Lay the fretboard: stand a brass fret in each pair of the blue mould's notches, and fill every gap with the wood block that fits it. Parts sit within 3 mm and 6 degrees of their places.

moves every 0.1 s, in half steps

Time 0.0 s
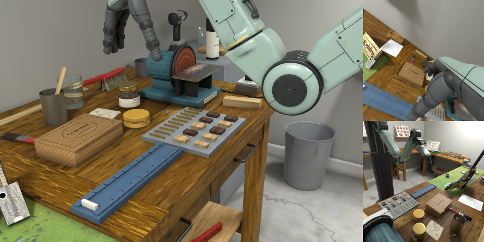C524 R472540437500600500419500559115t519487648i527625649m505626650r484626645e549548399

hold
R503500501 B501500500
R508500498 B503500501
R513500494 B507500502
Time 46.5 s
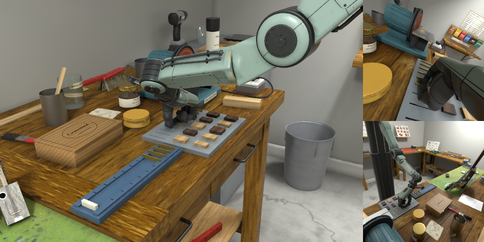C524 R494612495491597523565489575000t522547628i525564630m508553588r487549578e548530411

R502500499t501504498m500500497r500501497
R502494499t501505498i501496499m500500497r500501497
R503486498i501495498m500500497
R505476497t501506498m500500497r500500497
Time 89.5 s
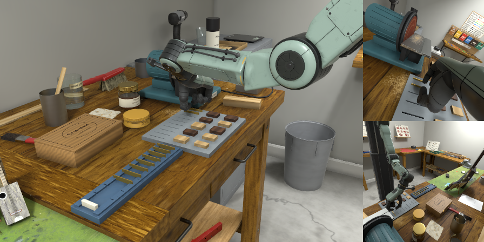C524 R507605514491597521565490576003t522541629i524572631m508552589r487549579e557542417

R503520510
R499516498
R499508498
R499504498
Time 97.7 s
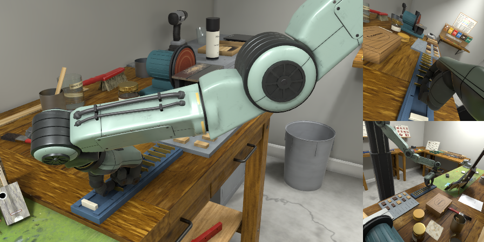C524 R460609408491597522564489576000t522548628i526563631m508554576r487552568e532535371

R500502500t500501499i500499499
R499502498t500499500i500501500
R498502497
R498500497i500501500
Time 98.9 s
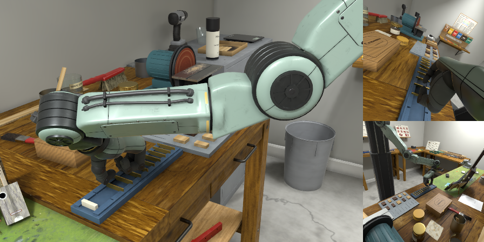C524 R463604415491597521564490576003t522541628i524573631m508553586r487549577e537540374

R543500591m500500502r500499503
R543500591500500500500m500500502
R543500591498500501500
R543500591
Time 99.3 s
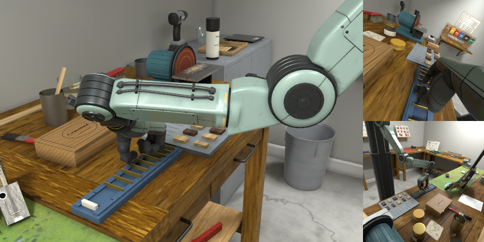C524 R473604435490598519564491576002t522541628i524572631m508552589r487548580e546547383

R545500591500500500500
R543500591500500500500
R543500591498500501500
R543500591498500501500
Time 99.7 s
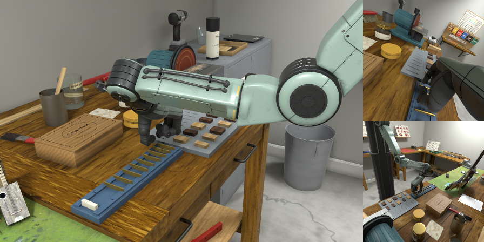C524 R482604455490598518564493577002t522541628i524572631m508552590r487548580e553550391

R544500590
R544500590500500500500
R543500591498500501500
R543500591
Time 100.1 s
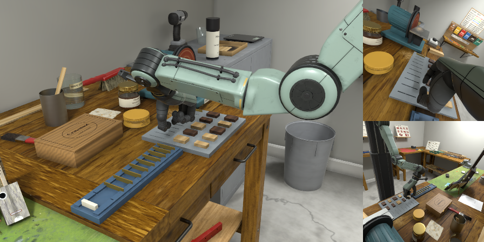C524 R492604476489598516564495577002t522541628i524572631m508552590r487548580e557550399

R543500591
R543500591500500500500
R543498591498500501500
R543498591
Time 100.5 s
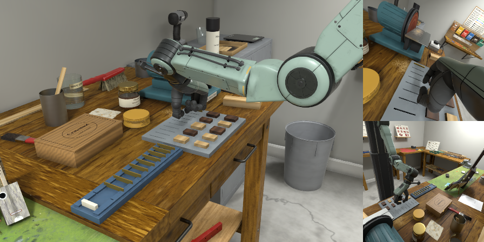C524 R500604494489598514564496577002t522541628i524572631m508552590r487548580e559548409

R543500591
R541500587
R535506572
R526512554
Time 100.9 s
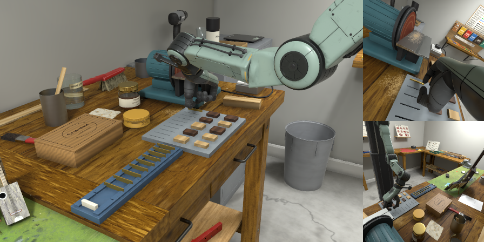C524 R511605515489598514564496577002t522541628i524572631m508552590r487548580e560543419

R513520527
R502522508
R497516499
R497508499
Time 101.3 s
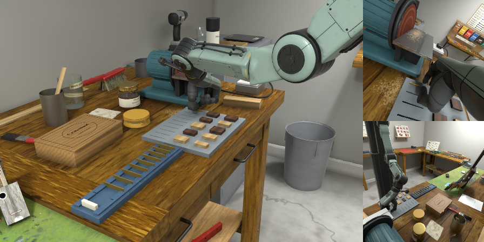C524 R513609519489598514564496577002t522541628i524572631m508552590r487548580e560541422

hold
hold
hold
R497506499498498501500
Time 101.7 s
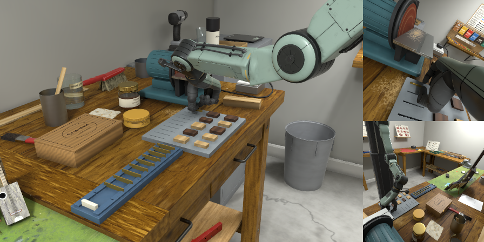C524 R512609519489598514564496577002t522541628i524572631m508552590r487548580e560541422

R494512501
R497516502
R498516501
hold
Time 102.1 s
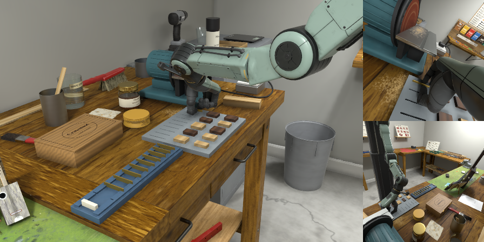C524 R511612519488598514563497577002t522541628i524572631m508552590r487548580e559540423

R502504499t500501501i500498500
R503506501t500504501i500495500
R502506503
Rt500503501i501495500
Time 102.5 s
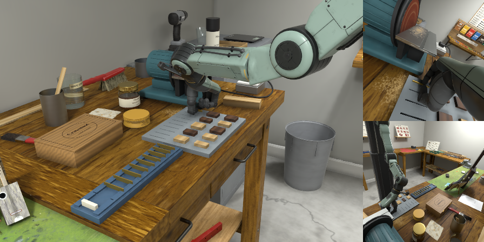C524 R511612519488598514563497577000t522545628i525567631m508552590r487548580e559540423

R504506502t500503501i501495500
R504506502
Rt500503501i500501500
Rt500500499i500498499
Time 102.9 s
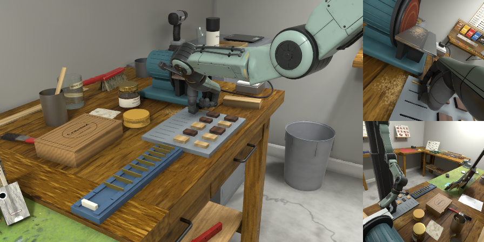C524 R512612520488598514563497577000t522547628i525565631m508553590r487548580e559540423

Rt501504497i501494496m500500497r500500497
Rt501507495i502489494m500499496r500500496
R500502500t501508496m500500496
R499496498m500500496r500500497
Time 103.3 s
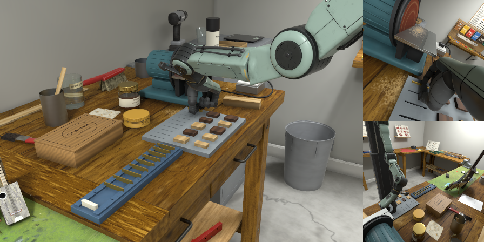C524 R512612520488598514563497577000t523547627i526563630m508552585r487549576e559540423

R499488498t501509496m500500496r500500497
R501482497t500505498i500493497m500500496r500500497
R502476496t500502499i500496498m500500496r500501497
R499468491t500503499m500500496r500501497
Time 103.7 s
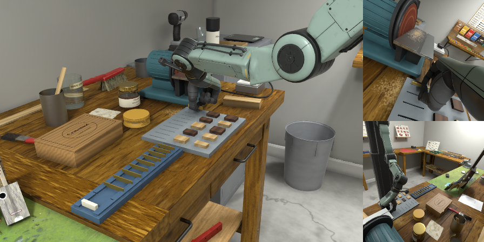C524 R512608519488598514563497577000t522547628i525563631m508552580r487549572e560541422

R492462482m500500496r500501497
R478474453t501505498i501495497m500501497r500501497
R466488425t501506498i501494497
R458496411498500501500t501507497i501493496m500501499r500501498
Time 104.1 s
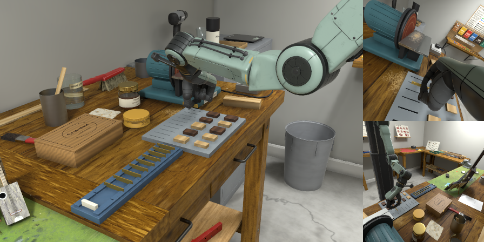C524 R507603507488598514563497577000t522547628i525563631m508553576r487550569e561545415

R459500408t501508496i502492495r500501499
R459502408t501509495i502490494
R459500408t501510495
R459500408497500499500
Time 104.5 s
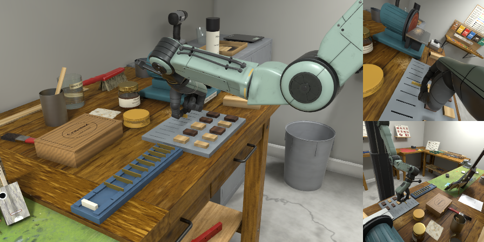C524 R498603486488598513563497577000t522547628i525563631m508554576r487551568e560549405

R457502409t502510495
R457502409
R459500408
R459500408497500502500
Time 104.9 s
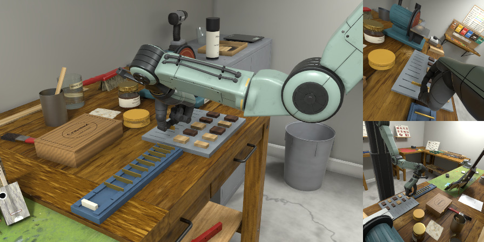C524 R488603466487598513563498577000t522547628i525563631m508554576r487551568e558551396

R457500409
R456500408
R456500408
R459500408
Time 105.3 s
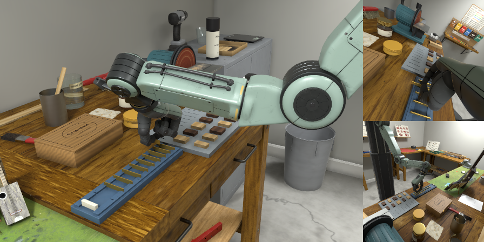C524 R479603446487598512563499577000t522547628i525563631m508554576r487551568e554550389

R460500410496500500500
R457500409
R457500409
R457500409
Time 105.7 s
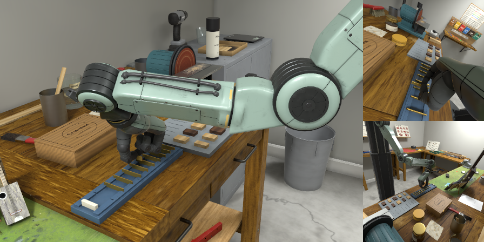C524 R470603425487599511563500577000t522547628i525563631m508554576r487551568e547547382

R460500410498500501500t502509495
R460498410t502510495
R462500413t502508496i502491495
R466502425t502509495i502490494
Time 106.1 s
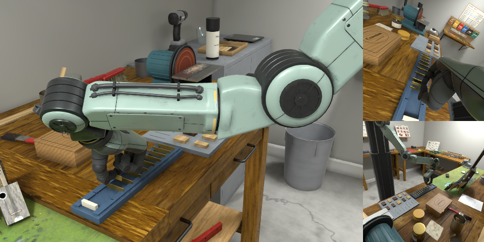C524 R462603408486598511563500577000t522547628i526563631m508554576r487551568e539542374

R472508442t502510495i502490493
R484514468t501511495i501489493
R496518489
R499516498t501509496i498491495
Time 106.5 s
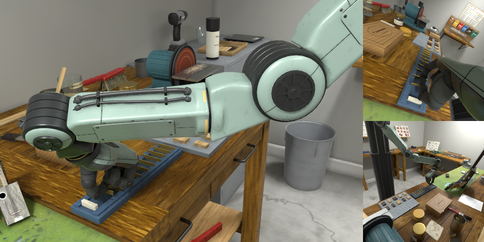C524 R458606399487598511563500577000t521547629i531561630m508554576r487551568e535538370

R500508500t502506497i496495497r500501499
Rt503505497i497496497
hold
hold
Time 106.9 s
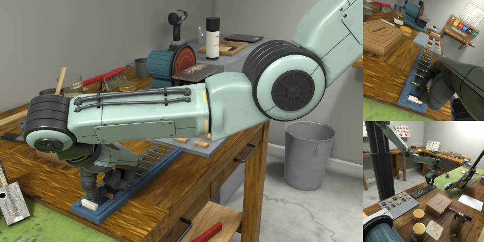C524 R458607399486598511563500577000t522547629i525563631m508554576r487552567e534537370

Ri501495497
hold
hold
R496502505498500497500
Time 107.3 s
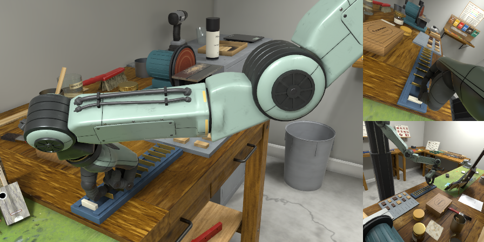C524 R458607399487599510563500577000t522547629i525563631m508554576r487552567e534537370

R492502507496502493500
R494500506
R497504502
R500504500
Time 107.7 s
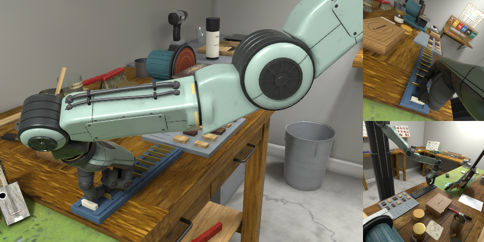C524 R457608400489599509564500577000t522547629i525563631m508554576r487552567e531534371

R502502499
R503502501
R502502503
R503502505
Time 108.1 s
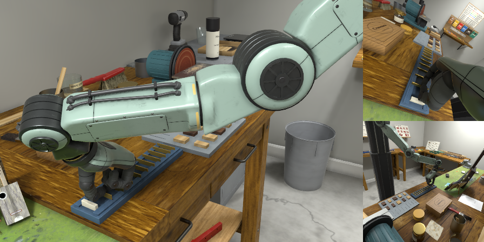C524 R457608401489599509564500577000t522547629i525563631m508554576r487552567e531534371

hold
R504500500
R505500497i501496498
R502500496
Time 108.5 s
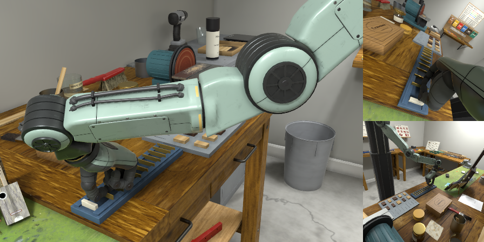C524 R458608400489599509564500577000t522547629i526563631m508554576r487552567e532535371

R501500497
R498500497
hold
hold
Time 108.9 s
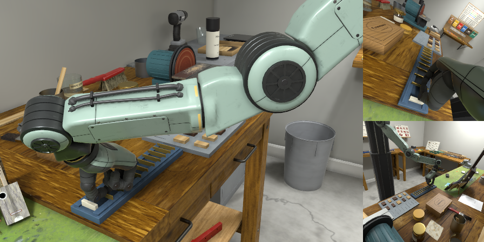C524 R458608400489599509564500577000t523547629i526563631m508554576r487552567e532535371

R498500501
R499502503
R499502503
Rt500505497i500495497
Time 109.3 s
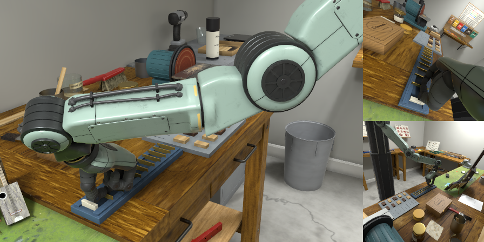C524 R458609400490599509564500577000t523547629i526563631m508554576r487552567e531534371

hold
hold
R500500500
R500502500t501504498i501496498
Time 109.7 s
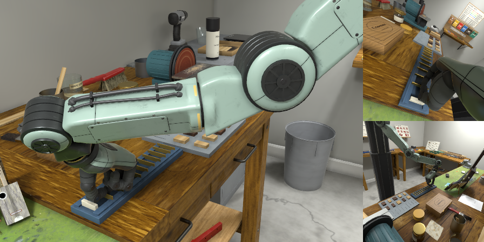C524 R458609400489599509564500577000t522547629i525563631m508554576r487552567e531534371

R499502498t500501499i500499499
Rt500499500i500501500
R498500497m500500501r500500501
R498498497t500496500i499506500m500500502r500498505
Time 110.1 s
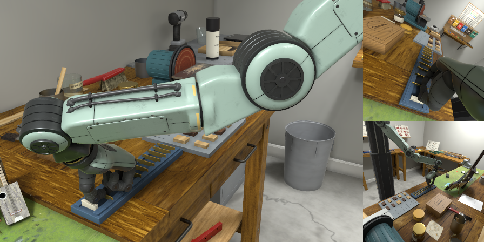C524 R457609400489599509564500577000t522546629i525564632m508554576r487552567e531534371

R498496497t500493500i499509499m500498509r500496508
R501494497t500495500m500498509r500497508
R502488499t500498500i500503500m500499509r500499507
R501480502i500501500m500500503
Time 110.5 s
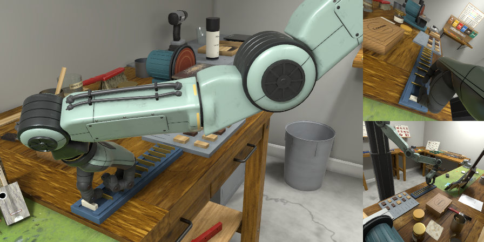C524 R457607399489599509564500577003t522540629i524572631m508552586r487548577e531534370

R499466503499494498500t500496500i499503500m500500503r500500503
R504458507499488498500t500493500i499507500m499501502
R519466521502484499500t500490500i499509500
R534478538501480497500t500489500i499510500
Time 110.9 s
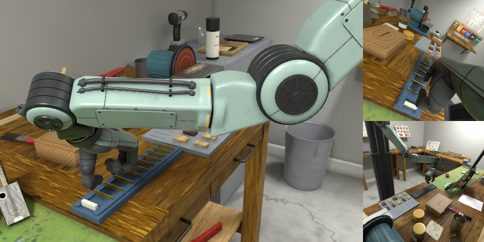C524 R460599403490599508556499583016t522532628i523581631m508552589r487548580e536539371

R542490550501476497500i499508500
R543498551501474497500
R543502551501472497500
R540502551501470497500
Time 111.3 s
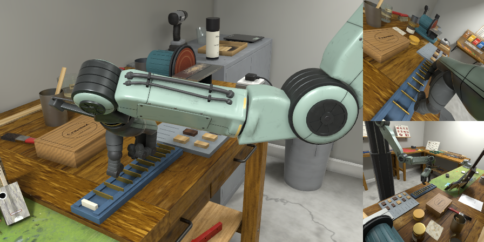C524 R469598414490599505537499593025t522526628i522587631m507553589r487548580e551550375

R543502551502468496500
R543500551503466498500
R542500550502466499500
R542500550501466497500
